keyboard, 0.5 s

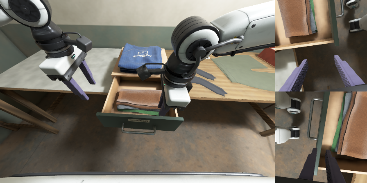R 96 321 187, 0 100 5, 6 -5 100, 22. L -204 280 259, 0 100 9, -7 9 -99, 71. Base. Head 0 49. Camera 1332, 0 75 66, 100 0 0

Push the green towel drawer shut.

R> a39 f9 s54 x9
